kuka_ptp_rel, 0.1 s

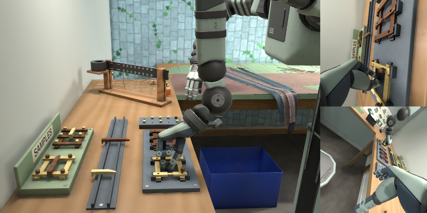R joints 104 77 46 131 30 2 -115, 328 -208 68, -1 0 -100, 36 93 -1, 81, tips 13 -10 103, 18 89 104, 3 90 105, -11 90 102. L joints 111 0 4 124 18 55 -16, 437 245 25, 14 40 -90, -95 32 0, 0, tips 12 -32 105, 13 -50 107, 5 -37 57, -8 -34 52. Torso joints 818. Base. Camera 440 859 399, 3 -94 -34, -100 -3 1

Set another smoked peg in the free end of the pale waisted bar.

R: PTP_REL {A1 0.01, A2 0.05, A3 -0.01, A4 0.03, A5 0.01, A6 0.00, A7 -0.03}
L: PTP_REL {A1 0.21, A2 -0.01, A3 0.03, A4 0.18, A5 0.05, A6 -0.03, A7 0.04}
